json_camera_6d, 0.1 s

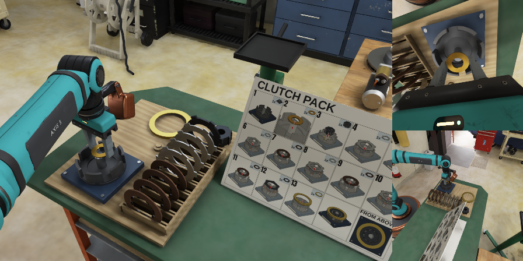R -249 46 908, 1 75 66, -84 -35 42, 50. Base. Camera 1629, -1 -76 -65
{"arm": {"position": [-0.249, 0.046, 0.908], "rotation": [-0.543, 0.558, -0.628, -0.840, -0.349, 0.416], "gripper": 0.050}, "base": [0.000, 0.000, 0.000]}

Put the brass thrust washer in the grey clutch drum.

{"arm": {"position": [-0.256, 0.051, 0.905], "rotation": [-0.565, 0.548, -0.617, -0.825, -0.363, 0.433], "gripper": 0.041}, "base": [0.000, 0.000, 0.000]}
